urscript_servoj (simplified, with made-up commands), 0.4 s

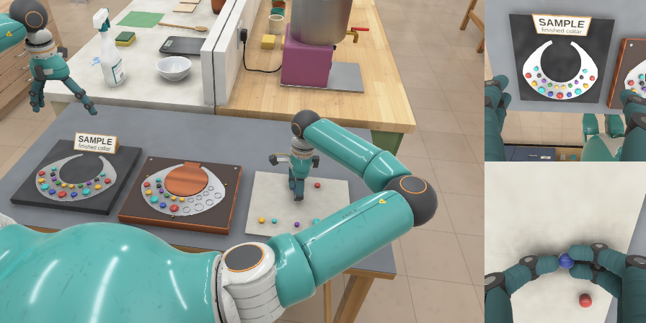R joints 99 84 -69 105 96 -85 38, 508 -311 7, 0 0 -100, 99 12 0, 9, tips 0 -15 129, 12 11 131, -12 11 130. L joints 142 84 -88 92 -65 105 -50, 500 304 231, 0 0 -100, 0 -100 0, 126, tips 0 75 145, 12 -74 147, -12 -74 147. Torso joints 372. Base. Camera -207 -265 757, 73 11 -67, 15 -99 0
right: servoj([1.7282, 1.4665, -1.2064, 1.8309, 1.6673, -1.4899, 0.6575])
right: rq_move(236)
right: set_thumb([0.000, -0.015, 0.129])
right: set_index([0.012, 0.011, 0.131])
right: set_middle([-0.012, 0.011, 0.130])
left: servoj([2.4771, 1.4620, -1.5389, 1.6034, -1.1426, 1.8348, -0.8677])
left: rq_move(0)
left: set_thumb([0.000, 0.075, 0.145])
left: set_index([0.012, -0.074, 0.147])
left: set_middle([-0.012, -0.074, 0.147])
set_torso([0.372])
set_base([0.000, 0.000, 0.0000])

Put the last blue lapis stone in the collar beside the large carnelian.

right: servoj([1.7610, 1.4697, -1.1845, 1.8456, 1.6927, -1.5350, 0.6874])
right: rq_move(239)
right: set_thumb([0.000, -0.014, 0.129])
right: set_index([0.012, 0.012, 0.130])
right: set_middle([-0.012, 0.012, 0.130])
set_base([0.000, 0.000, 0.0002])
